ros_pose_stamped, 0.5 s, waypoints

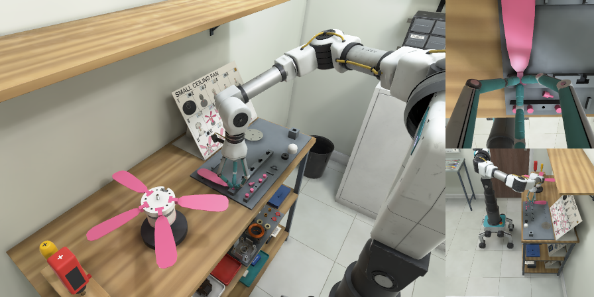R 482 -112 837, 0 0 -100, -51 -86 0, 4, tips 0 -7 199, 8 5 200, -8 5 199. Base. Camera 95 470 1544, 47 -63 -61, -80 -60 0
pose: {position: {x: 0.4821, y: -0.1116, z: 0.8367}, orientation: {x: 0.965, y: -0.264, z: -0.001, w: 0.002}}
gripper: {position: 0.0045}
thumb: {thumb_x: 0.0000, thumb_y: -0.0068, thumb_z: 0.1990}
index: {index_x: 0.0083, index_y: 0.0053, index_z: 0.1996}
middle: {middle_x: -0.0080, middle_y: 0.0046, middle_z: 0.1991}
base: {forward: 0.0000, left: 0.0000, turn_left: 0.000}

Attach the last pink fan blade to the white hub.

pose: {position: {x: 0.4824, y: -0.1112, z: 0.8928}, orientation: {x: 0.965, y: -0.264, z: -0.001, w: 0.001}}
gripper: {position: 0.0070}
thumb: {thumb_x: 0.0000, thumb_y: 0.0071, thumb_z: 0.1933}
index: {index_x: -0.0096, index_y: -0.0057, index_z: 0.1915}
middle: {middle_x: 0.0100, middle_y: -0.0054, middle_z: 0.1911}
